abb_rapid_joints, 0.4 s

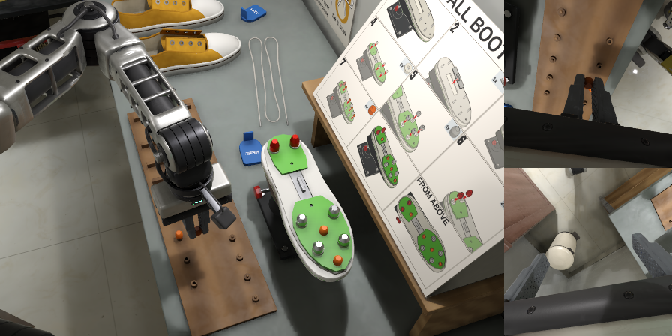R joints 127 34 -89 111 -53 99 -100, 321 -98 355, 0 0 -100, 0 100 0, 110. L joints 76 71 -79 126 -95 90 -6, 347 275 119, 0 0 -100, -87 -49 0, 12. Torso joints 358. Base. Camera 474 -176 873, -5 61 -79, 100 9 0
T_ROB_R: MoveAbsJ [126.9,34.3,-88.7,110.7,-53.3,99.0,-100.1], vmax, fine, tool0;
T_ROB_R: g_MoveTo 110.0;
T_ROB_L: MoveAbsJ [76.0,71.2,-79.5,125.8,-95.2,90.2,-6.4], vmax, fine, tool0;
T_ROB_L: g_MoveTo 11.5;
Set_torso [357.8];
Set_base [0.0,0.0,0.0];

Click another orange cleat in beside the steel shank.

T_ROB_R: MoveAbsJ [127.0,34.2,-88.6,110.5,-53.2,99.2,-100.2], vmax, fine, tool0;
T_ROB_L: MoveAbsJ [85.6,61.7,-77.5,106.9,-89.6,99.1,-3.7], vmax, fine, tool0;
T_ROB_L: g_MoveTo 0.1;
Set_torso [356.5];
Set_base [-0.1,-0.1,0.0];
